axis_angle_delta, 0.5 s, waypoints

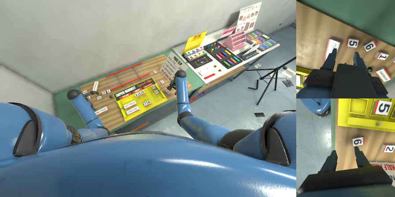R 560 -215 890, 1 0 -100, 69 73 0, 54. L 384 480 886, 1 -2 -100, 74 67 -1, 54. Base. Camera 93 2 1667, 44 1 -90, 3 -100 0

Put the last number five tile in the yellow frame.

right position: 0.0 0.0 0.0
left position: -0.4 3.3 0.0; rotation: 0.68 0.35 0.64 1.3
base: 0.0 0.0 0.0
